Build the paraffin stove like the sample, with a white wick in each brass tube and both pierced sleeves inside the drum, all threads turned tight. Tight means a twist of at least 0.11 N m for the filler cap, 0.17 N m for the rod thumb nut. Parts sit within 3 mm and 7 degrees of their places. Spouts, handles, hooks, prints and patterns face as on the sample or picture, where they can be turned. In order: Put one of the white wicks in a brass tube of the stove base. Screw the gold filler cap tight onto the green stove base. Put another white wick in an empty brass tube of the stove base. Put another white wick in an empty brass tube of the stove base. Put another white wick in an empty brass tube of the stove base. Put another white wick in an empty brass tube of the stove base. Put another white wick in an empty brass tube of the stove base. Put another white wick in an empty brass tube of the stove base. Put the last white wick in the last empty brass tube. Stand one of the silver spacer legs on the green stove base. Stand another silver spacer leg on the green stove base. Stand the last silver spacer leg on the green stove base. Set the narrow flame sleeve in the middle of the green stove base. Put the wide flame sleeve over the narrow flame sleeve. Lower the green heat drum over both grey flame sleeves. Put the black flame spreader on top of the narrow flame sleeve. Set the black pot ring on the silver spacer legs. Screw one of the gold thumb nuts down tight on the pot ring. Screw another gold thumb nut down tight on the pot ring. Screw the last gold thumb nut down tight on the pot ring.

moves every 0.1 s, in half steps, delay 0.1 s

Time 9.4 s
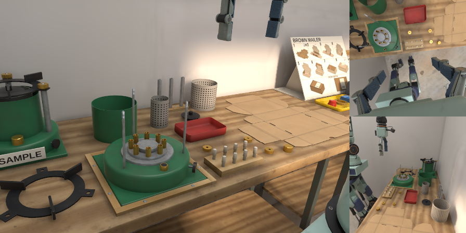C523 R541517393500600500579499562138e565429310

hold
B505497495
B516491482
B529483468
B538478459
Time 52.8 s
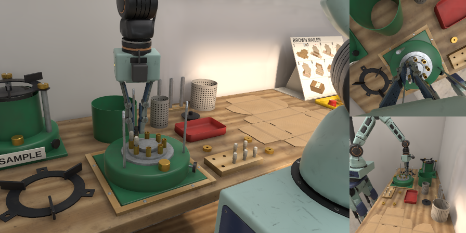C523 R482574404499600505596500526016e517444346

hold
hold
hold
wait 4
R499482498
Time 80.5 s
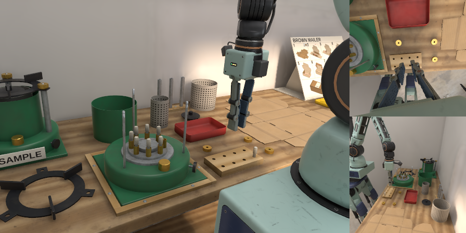C523 R549573415500600500576500565023e544436357

R548552489499506498500
R517560496
R504548499
R502528499502500499478
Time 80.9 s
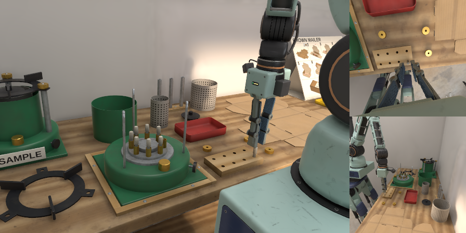C523 R560584413500600500579500562023e547440366

R500514500
hold
hold
R498484501
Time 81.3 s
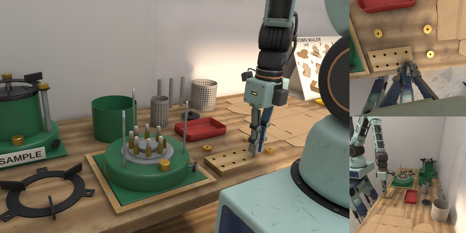C523 R560588413500600500579500562010e547442370

R496464501
R486446501500502500500
R468438503498504501500
R440452506498506501500
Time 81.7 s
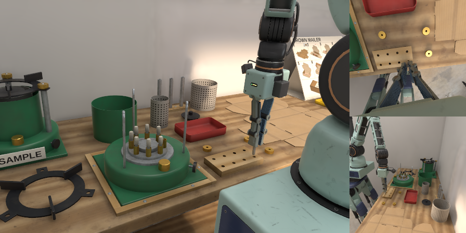C523 R559581413500600501579500561009e547439363

R414470506500510500500e463496471
R399480503499512498500e456500475
R394482494500512500500
R396482487500512503500
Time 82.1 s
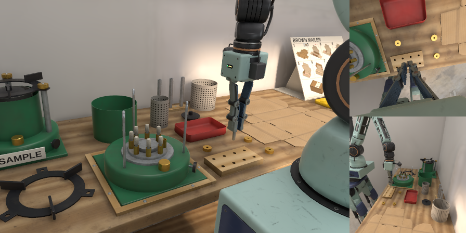C523 R542572414501600500583500556009e540437355

R401480481500512503500
R400480474498514501500
R402482467498512501500
R404484460500512503500
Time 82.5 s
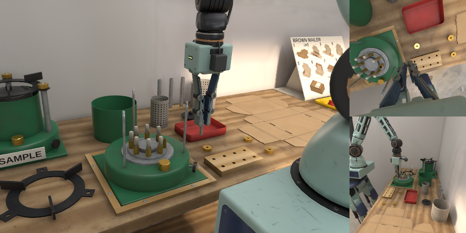C523 R520568410501600500588500547009e534436349

R413488458500512503500
R437496464498508501500
R460504476498506501500
R480504488
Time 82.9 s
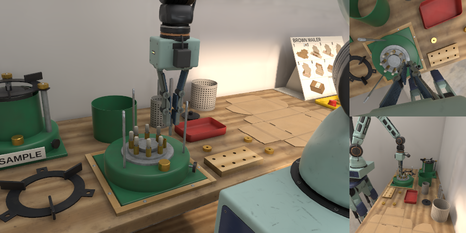C523 R502566401500600499592500540009e531436343

hold
hold
hold
R501506502503500500500
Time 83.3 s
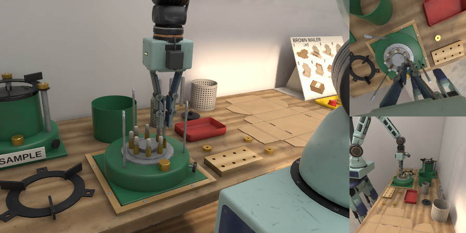C523 R499566400500600499592501539009e530437343

R503510500
R503514500501500502500
R500518500
R500522500
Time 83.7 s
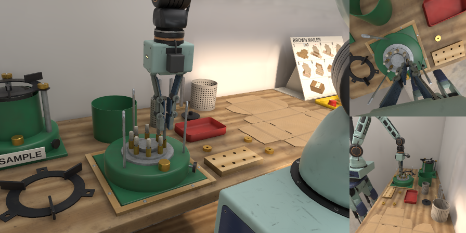C523 R499568400499600500592501539009e529437343

R501522502
R501522502
R500518500e483508501
R500512500e486506499
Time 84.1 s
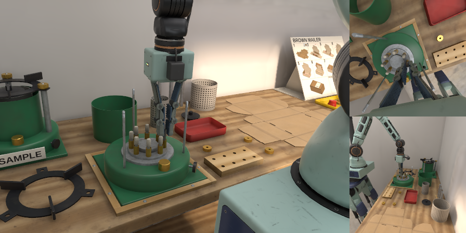C523 R499572400498600500592501539009e527438345

R500508500502500499510e493504501
R500508500502500499508
hold
hold
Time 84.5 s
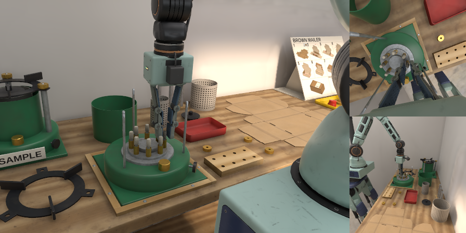C523 R499574400499600501592501539018e525439345

hold
hold
R500482500
R500462500
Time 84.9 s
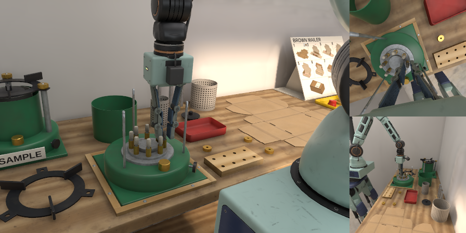C523 R499574400499600501592500539018e525439345

R498440504
R499430514498500501513
R497448544501502502500
R496474573503506500500
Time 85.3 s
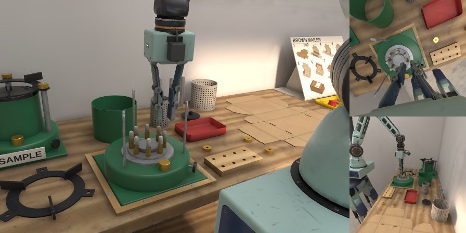C523 R499560402498600501592501539022e532435341

R493494594506508501500
R493502604507508502500
R493502607507508502500
R493502607507508502500
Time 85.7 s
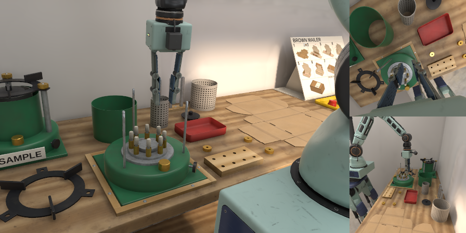C523 R498559423498600505594501533031e527440349

R492502606508508501500
R493500607508508501500e469544554
R492502606507508502500e473548556
R492502606508508504500e480550558
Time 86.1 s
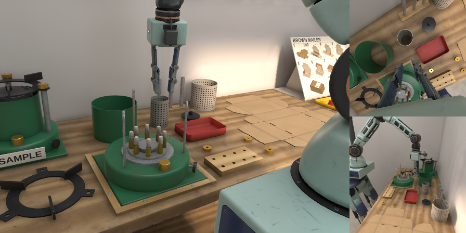C523 R496559446498600509596500527031e519449362

R493502607510508502500
R492502606508508501500
R490502607508508501500
R490502607510508502500
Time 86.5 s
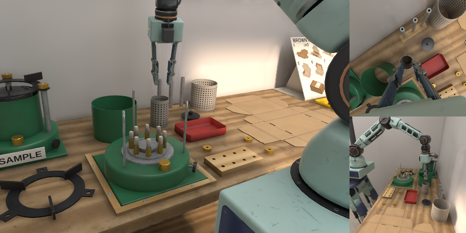C523 R495560470498599514598500521031e516461376

R490502604510508502500
R492502600508508501500
R493502579
R494502552504502502500
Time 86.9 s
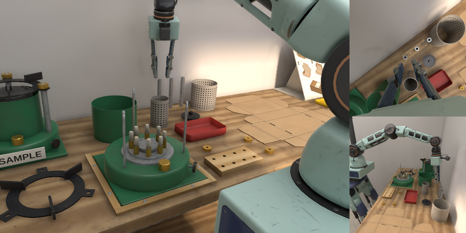C523 R494560491498598518599499515031e517479392

R496498527504502502500
hold
hold
hold
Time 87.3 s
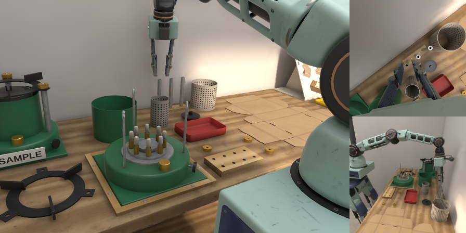C523 R493560496498598520599499514031e520488398

R493508498
R489516496
R492526496
R500532500
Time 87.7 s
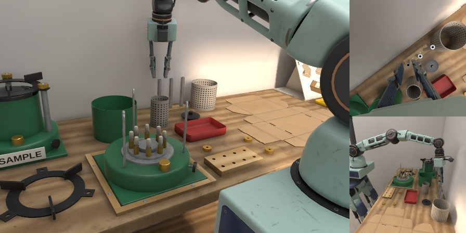C523 R492562496498598520599499514031e519488397

R503538500
R500538500
R500530500
R500520500500500500470
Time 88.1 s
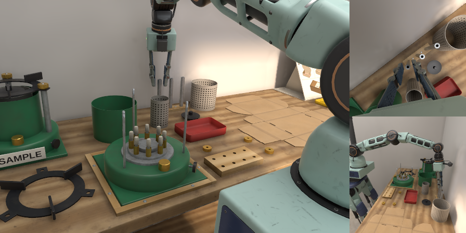C523 R492570496498598520599499514031e518490398

R500510500
R500504500
hold
hold
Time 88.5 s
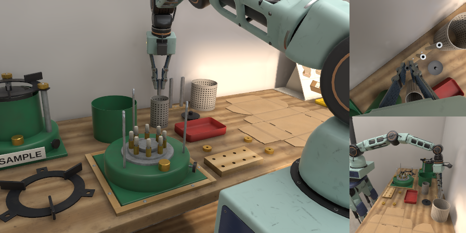C523 R492572496498598520599500514014e518491398

hold
hold
R500482500
R500460500
R500430497
